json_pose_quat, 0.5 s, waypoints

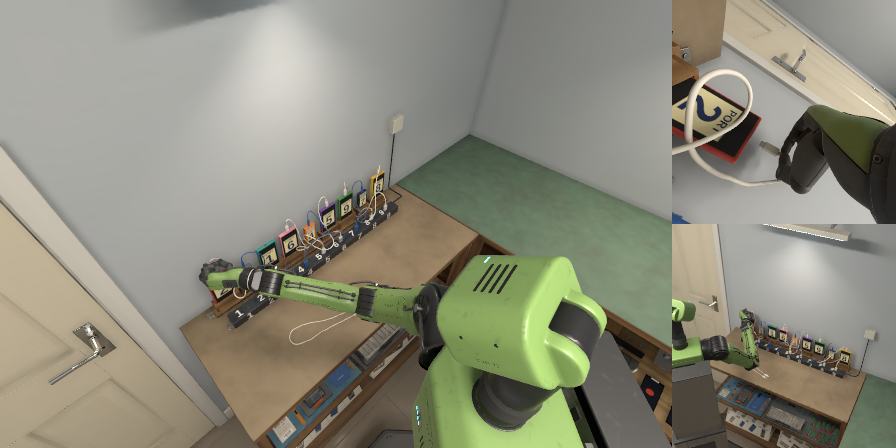R 677 -462 219, 67 -74 -3, 74 67 4, 0, tips 17 38 107, 19 52 109, 7 45 63, -10 44 55. Base. Camera 243 162 1041, 5 -70 -72, -100 -5 -3
{"arm": {"position": [0.677, -0.462, 0.219], "rotation": [0.641, 0.307, 0.650, -0.269], "gripper": 0.000, "thumb": [0.017, 0.038, 0.107], "index": [0.019, 0.052, 0.109], "middle": [0.007, 0.045, 0.063], "ring": [-0.010, 0.044, 0.055]}, "base": [0.000, 0.000, 0.000]}

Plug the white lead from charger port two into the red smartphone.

{"arm": {"position": [0.676, -0.465, 0.221], "rotation": [0.643, 0.306, 0.648, -0.269], "thumb": [0.020, 0.050, 0.100], "index": [0.022, 0.040, 0.100]}, "base": [0.000, 0.000, 0.010]}
